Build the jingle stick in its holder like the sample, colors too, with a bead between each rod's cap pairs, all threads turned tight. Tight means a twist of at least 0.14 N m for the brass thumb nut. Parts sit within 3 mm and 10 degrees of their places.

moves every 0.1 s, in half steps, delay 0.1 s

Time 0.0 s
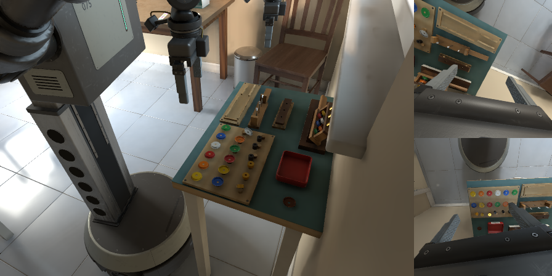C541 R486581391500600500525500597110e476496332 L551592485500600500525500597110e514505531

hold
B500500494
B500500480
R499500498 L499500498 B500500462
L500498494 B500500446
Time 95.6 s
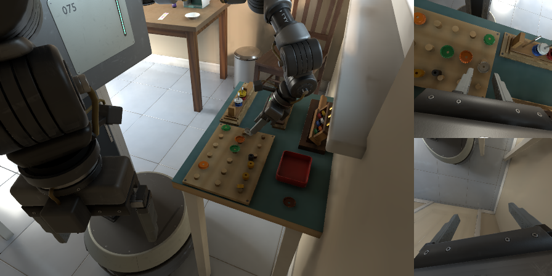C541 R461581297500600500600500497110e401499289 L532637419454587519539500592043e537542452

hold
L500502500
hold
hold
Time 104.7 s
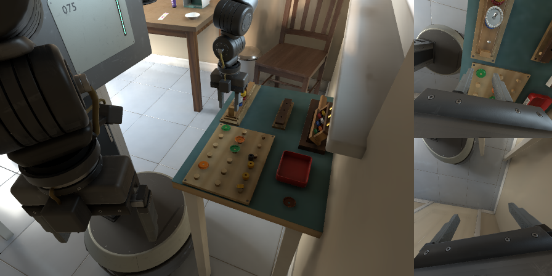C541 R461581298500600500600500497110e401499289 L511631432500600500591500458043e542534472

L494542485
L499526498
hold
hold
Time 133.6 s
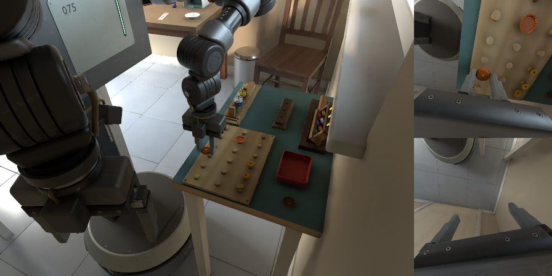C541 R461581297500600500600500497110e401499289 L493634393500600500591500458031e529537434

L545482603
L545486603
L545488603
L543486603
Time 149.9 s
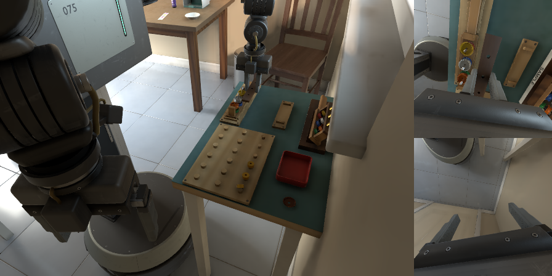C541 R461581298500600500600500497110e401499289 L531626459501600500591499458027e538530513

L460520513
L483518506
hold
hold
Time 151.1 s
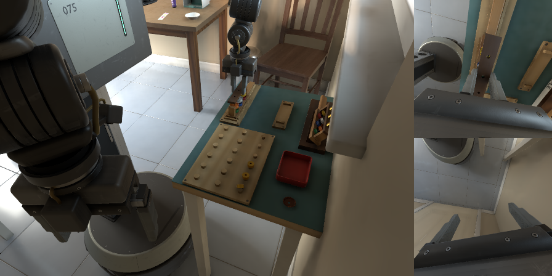C541 R461581298500600500600500497110e401499289 L523630462500600500591500458027e539533513

L500510500
L500510500
L498510501
L500510500
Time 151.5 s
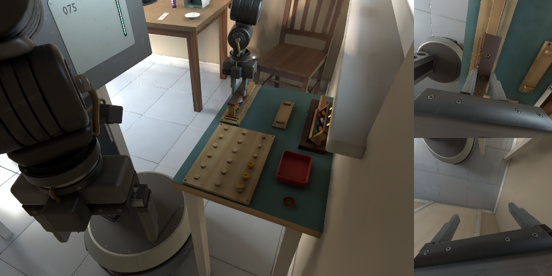C541 R461581298500600500600500497110e401499289 L523632462500600500591500458027e539534513

L500510500
L500510500
hold
hold
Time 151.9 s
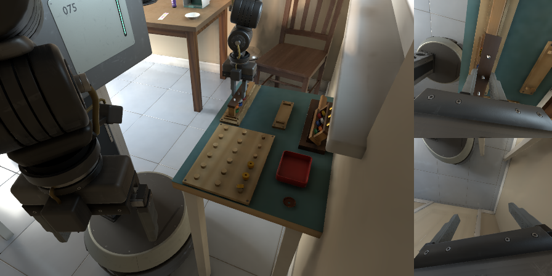C541 R461581298500600500600500497110e401499289 L523634462500600500591500458027e539536512

L500500500
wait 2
L499500496
L498500494
hold
L500500500500500500515
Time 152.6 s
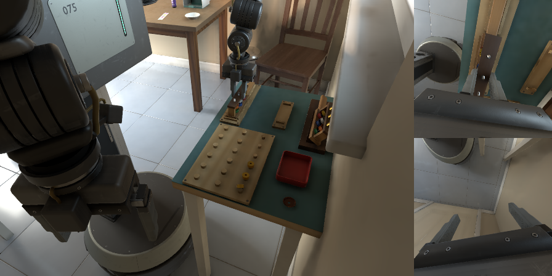C541 R461581298500600500600500497110e401499289 L523634461500600500591500458027e540536511

hold
hold
hold
hold
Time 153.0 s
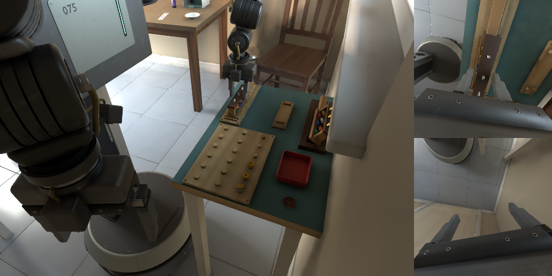C541 R461581298500600500600500497110e401499289 L523634461500600500591500458042e539536512

hold
L500482500
L500464494
L500452466
L499452434500500500497
L500468404e517466397
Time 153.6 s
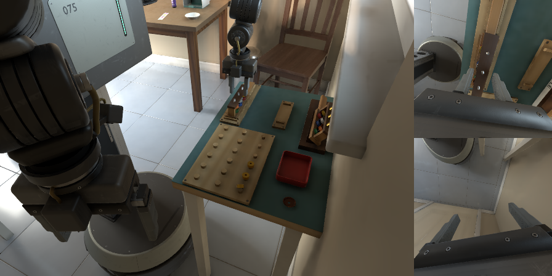C541 R461581298500600500600500497110e401499289 L523628457500600500591500458042e540531507

L502488386
L504506381
L502512380500500500496
L502512380
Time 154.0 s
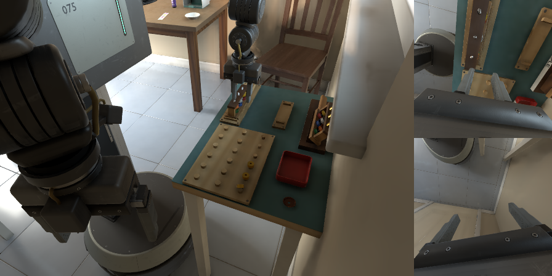C541 R461581297500600500600500497110e401499289 L524625439500600500591500458039e542528489

L502514380498500501500e489510385
L503512377
L502512382498500501496
L502512380
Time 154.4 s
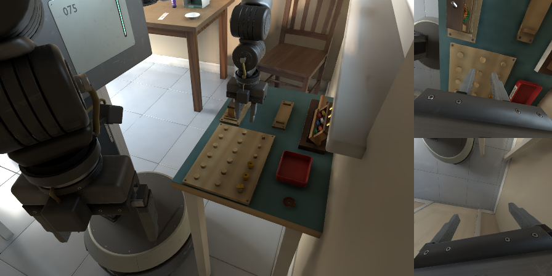C541 R461581298500600500600500497110e401500289 L524628412500600500591500458031e540531461

L501518384
L503522388499500498500
L501528401
L501532429e468524433
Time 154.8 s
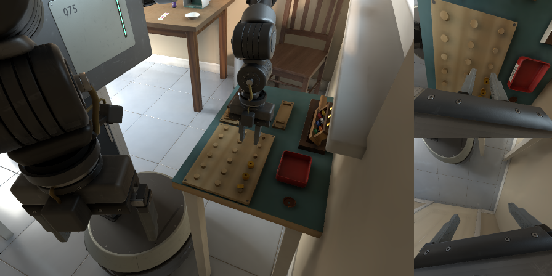C541 R461581298500600500600500497110e401500289 L524632390499600500591501458031e533536442

L502532459e477518457
L503522484e491510482
Le499506496
hold
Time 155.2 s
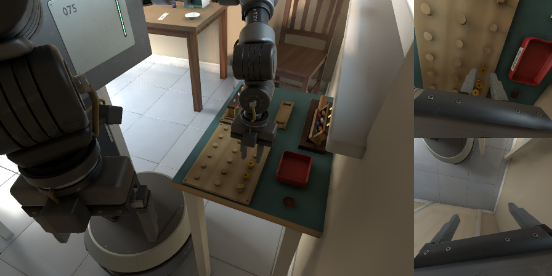C541 R461581298500600500600500497110e401499289 L524637382500600500591500458031e530539436

hold
L500500500
L500506500
L500516500
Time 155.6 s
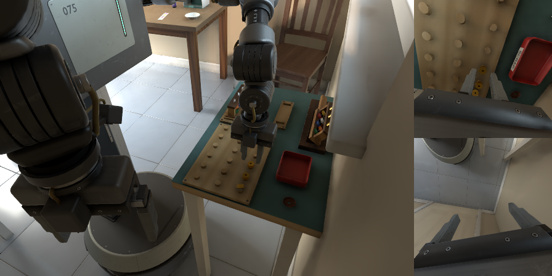C541 R461581298500600500600500497110e401499289 L524637382500600500591500458031e530539436

L501526502
L501530502
L501524502
L498514501
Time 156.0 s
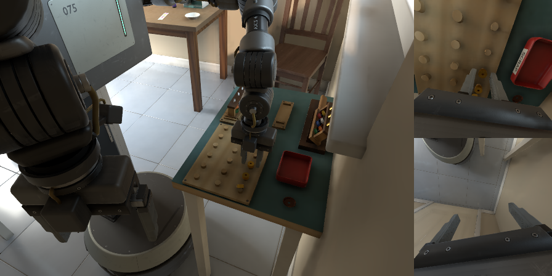C541 R461581298500600500600500497110e401499289 L524642383500600500591500458031e530542436

hold
hold
L500498500500500500469
hold
hold
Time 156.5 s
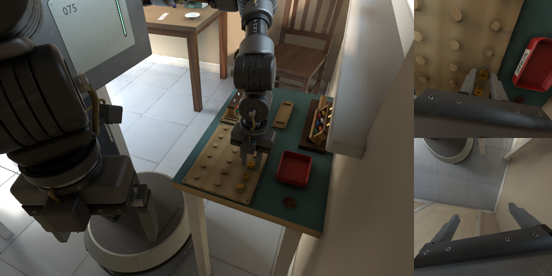C541 R461581298500600500600500497110e401499289 L524643383500600500591500458030e529543436

L500500500
hold
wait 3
L500484504
L500468511
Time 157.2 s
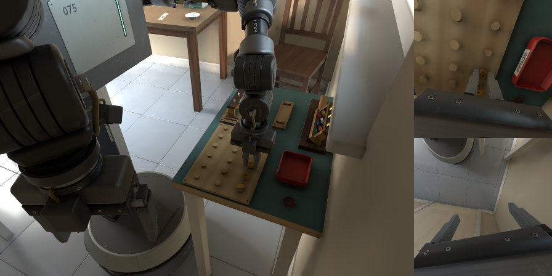C541 R461581298500600500600500497110e401499289 L524643383500600500591500458019e530543436

L502450533
L502446563
L504452590
L504468607e539466599
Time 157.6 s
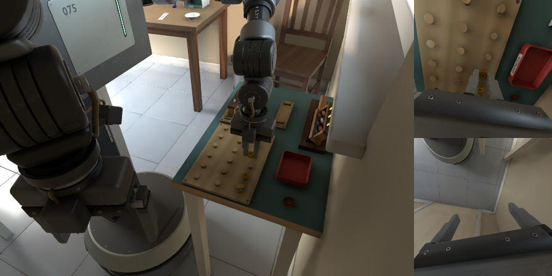C541 R461581297500600500600500497110e401499289 L524634390500600500591499458019e535536446

L505480616e534472602
L503486616
L503488616
L503488616
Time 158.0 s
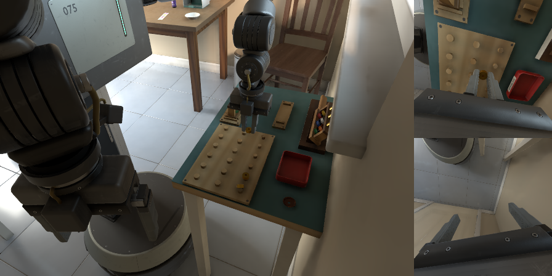C541 R461581298500600500600500497110e401499289 L525630410500600499591499458019e540532462

L505488616
L503490616
L503490616e499488616
L504490618e491488617
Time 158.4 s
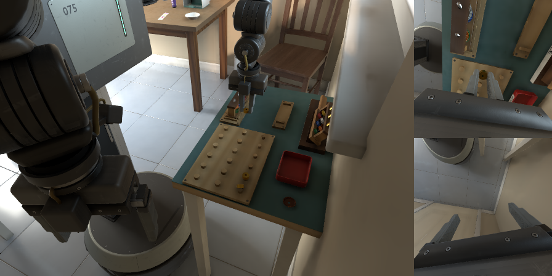C541 R461581298500600500600500497110e401499289 L526628432500600500591500458019e543531484

L505488616
L505490616
L504494612
L502502602
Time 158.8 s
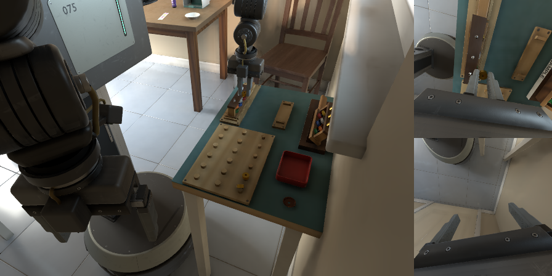C541 R461581298500600500600500497110e401499289 L528626457500600500591500458019e538530514

L502512574
L502518546
L501516521
hold
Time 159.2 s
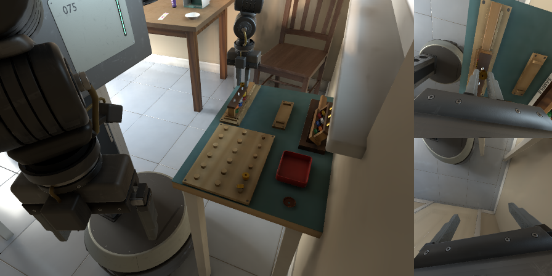C541 R461581298500600500600500497110e401499289 L528628470500600500591500458019e534532524

L500500500
hold
hold
hold
L500502500
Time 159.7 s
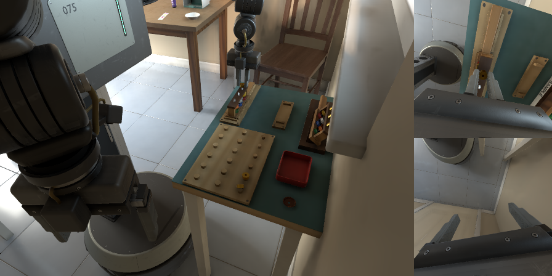C541 R461581298500600500600500497110e401499289 L528628471500600500591500458019e534533525

L500504500
L500506500
L500508500
L500508500
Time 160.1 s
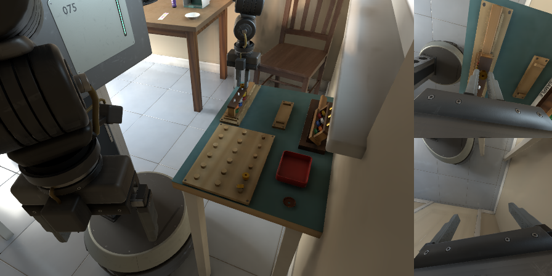C541 R461581298500600500600500497110e401499289 L528629471500600500591500458019e534533525

L500508500
L500508500
L500508500
hold
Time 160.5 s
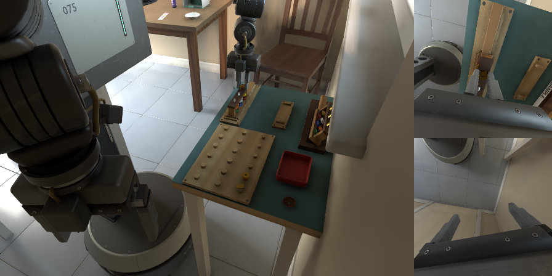C541 R461581298500600500600500497110e401499289 L528631471500600500591500458019e535534525

hold
hold
L499502498500546500500e501496497
L497500499500592500500
L499500498500622500500e501494497
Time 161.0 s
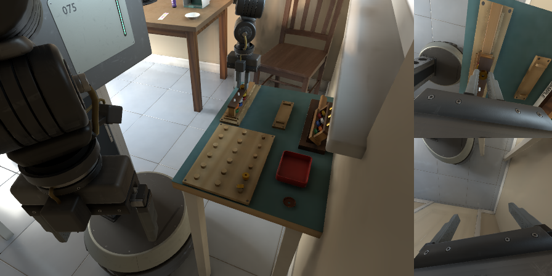C541 R461581298500600500600500497110e401499289 L528631471500600500582500443019e535534524

L499500498500624500500
L500500500500624500500
L498500501500624500500e500498500
L498500501500626500500
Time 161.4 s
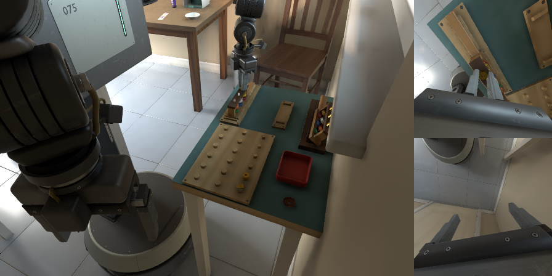C541 R461581298500600500600500497110e401499289 L528631471500600500514500401019e535534524

L500500500500624500500
L500500500500624500500e500498500
L500500500500624500500
L500500500500624500500
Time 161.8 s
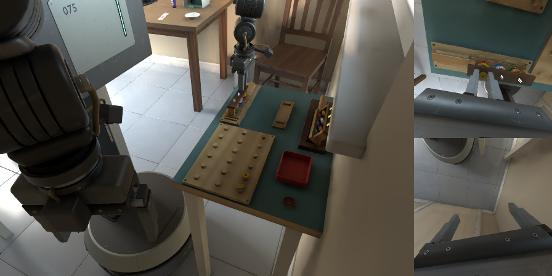C541 R461581298500600500600500497110e401499289 L528631471500600500437500422019e535533524

L500500500500624500500e500498500
L500500500500624500500
L500500500500622500500
L500500500500622500500e500498500
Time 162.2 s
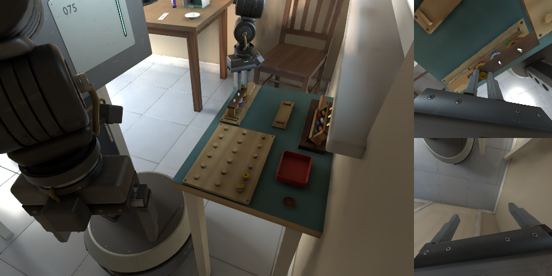C541 R461581298500600500600500497110e401499289 L528631471500600500401500484019e535533524

L500500500500624500500
L498500501500624500500
L500500500500624500500e501496502
L500500500500624500500
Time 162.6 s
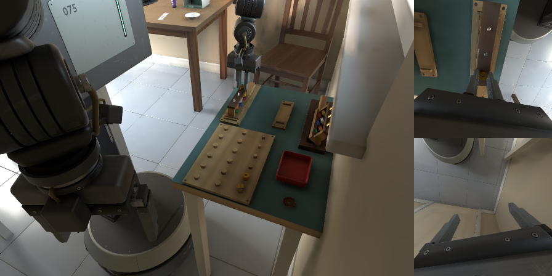C541 R461581298500600500600500497110e401499289 L528631471500600500427500569019e535533524

L500500500500616500510
L498500501500576500508
L498500501500524500500
L500500500500454500500e500496500
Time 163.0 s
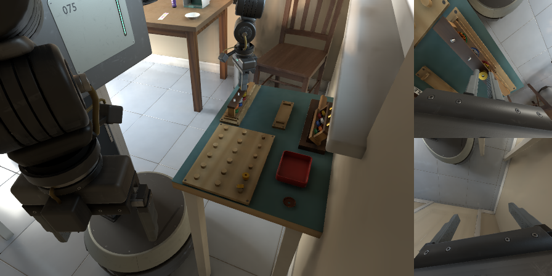C541 R461581298500600500600500497110e401499289 L528631471500600500483500599027e535533524

L500500500500404500500
L500500500500376500500
L500500500500370500500e500502500
L500500500500368500500
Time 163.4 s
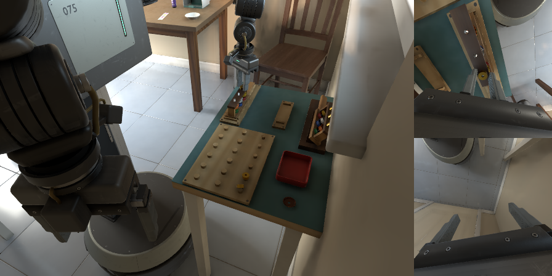C541 R461581298500600500600500497110e401499289 L528631471500600500437500578027e535533524

L500500500500370500500e501494502
L500500500500370500500
L500500500500368500500
L500500500500368500500
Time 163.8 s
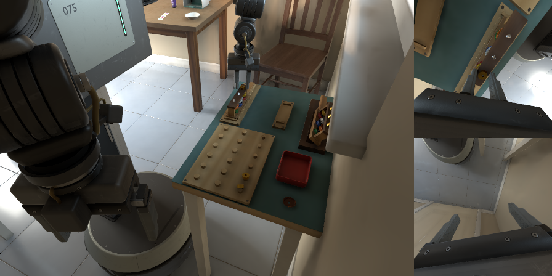C541 R461581298500600500600500497110e401499289 L528631471500600500400500492027e535533524

L500500500500368500500e500502504
L498500501500368500500
L500500500500370500500e500496496
L500500500500370500500
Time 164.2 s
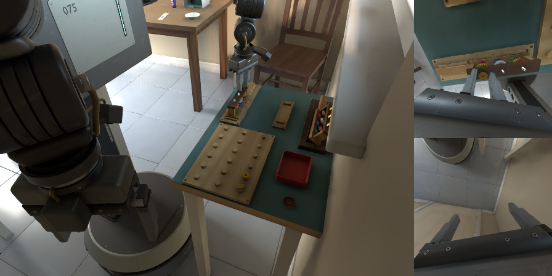C541 R461581298500600500600500497110e401499289 L528631471500600500443500418027e535534524

L500500500500368500500
L498500501500368500500e500500500
L498500501500370500500
L500500500500370500500
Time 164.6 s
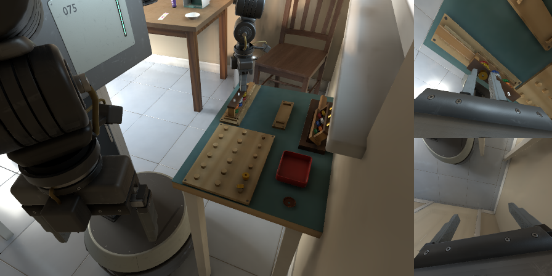C541 R461581298500600500600500497110e401499289 L528631471500600500526500404027e535534524

L500500500500370500500e500502500
L500500500500368500500
L500500500500370500500e501496497
L500500500500368500500
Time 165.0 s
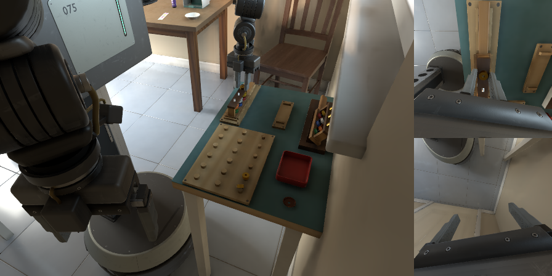C541 R461581298500600500600500497110e401499289 L528631471500600500591500458027e535534524

L502500499498370501500
L500500500498370501500e498502501
L500500500500370500500
L500500500501370502500
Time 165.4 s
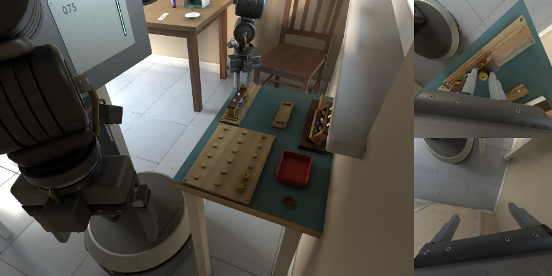C541 R461581298500600500600500497110e401499289 L528631471500600499591500542027e535534524

L500500500501378502485
L500500500500416500500e500500500
L498500501500462500500
hold
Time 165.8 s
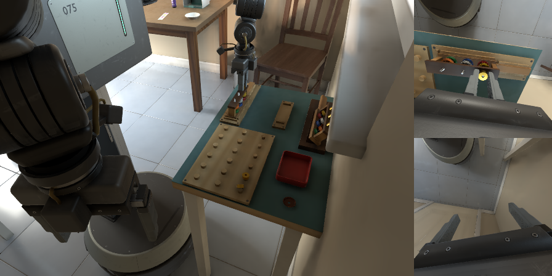C541 R461581298500600500600500497110e401499289 L528631471500600500546500589019e535535524

hold
L500500500500500500492
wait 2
L500500500500550500500
L500500500500598500500e501494502
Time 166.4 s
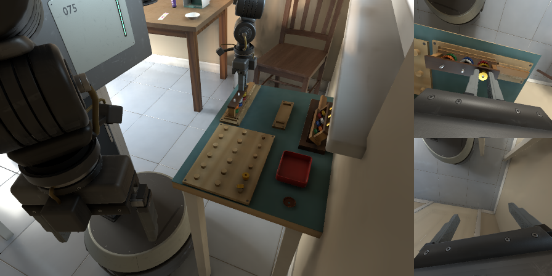C541 R461581298500600500600500497110e401499289 L528631471500600500551500586019e535534524

L500500500500626500500
L500500500500630500500
L498500501500632500500
L498500501500632500500e500498500
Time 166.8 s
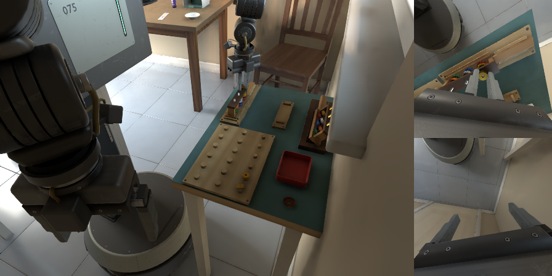C541 R461581298500600500600500497110e401499289 L528631471500600500596500529019e535534524

L498500501500630500500
L500500500500632500500
L500500500500632500500e500498500
L500500500500632500500
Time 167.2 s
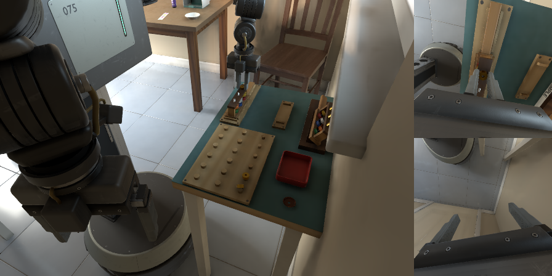C541 R461581298500600500600500497110e401499289 L528631471500600500583500445019e535534524

L500500500500632500500
L500500500500632500500e501496502
L500500500500630500500
L500500500500632500500
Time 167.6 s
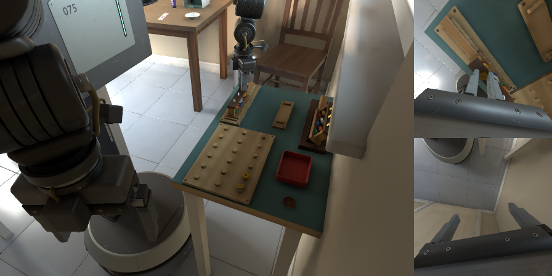C541 R461581298500600500600500497110e401499289 L528631471500600500500500400019e535534524

L498500501500632500500e500498504
L498500501500632500500
L498500501500632500500
L500500500500632500500e500496500
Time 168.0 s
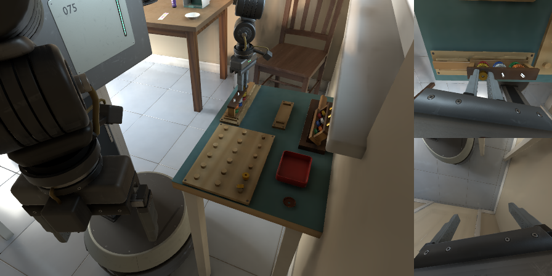C541 R461581298500600500600500497110e401499289 L528631471500600500424500435019e535534524

L500500500500632500500
L500500500500632500500
L500500500500632500500e500500504
L500500500500632500500
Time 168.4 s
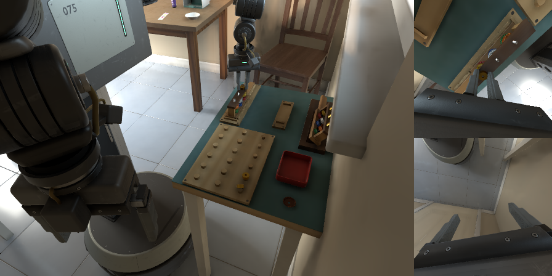C541 R461581298500600500600500497110e401499289 L528631471500600500401500517019e535534524

L500500500500632500500e501492502
L500500500500630500500
L500500500500630500500
L500500500500624500510
